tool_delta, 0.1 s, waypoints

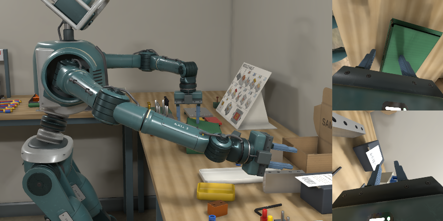R 333 389 1180, 96 20 21, 20 -98 4, 36. L 90 435 1804, 2 100 0, 100 -2 -2, 65. Base. Camera 1386, 0 21 98, 100 0 0

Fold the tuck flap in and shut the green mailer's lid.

R500451510500500500500 L502498522499500500500 B500501500
